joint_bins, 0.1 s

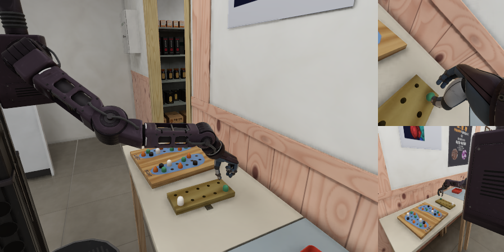R joints 35 44 -16 47 56 -48 -18, 557 -473 77, 0 0 -100, 99 -10 0, 27, tips 13 19 104, 20 59 105, 5 59 105, -8 33 55, -18 33 50. Torso joints 787. Camera 100 -945 491, 52 79 -33, 83 -55 -2

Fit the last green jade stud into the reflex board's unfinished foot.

129 127 128 126 128 128 126 84 128 128 128 128 128 128 128 128 128 128 128 128 128 128 128 128
